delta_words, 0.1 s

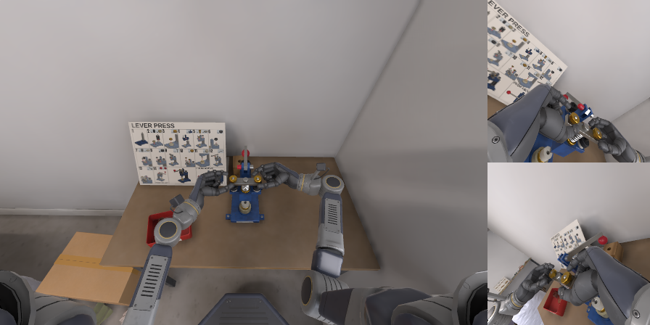R 50 517 378, -94 12 -31, -31 0 95, 22, tips 15 21 124, 15 73 125, 7 44 75, -10 40 66, -21 39 60. L -57 510 370, 91 15 39, 39 2 -92, 23, tips 15 -21 125, 15 -73 126, 7 -44 75, -10 -40 66, -21 -39 60. Base. Head 0 49. Camera 752, 0 75 66, 100 0 0

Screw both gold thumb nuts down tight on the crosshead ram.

R right 0 open 1t500500500i500500500m500500500r500500500l500500499 L right 14 down 7 away 6 ccw 1 tipright 2 close 1t500500500i500500500m500500500r500500500l500500500 B500500500
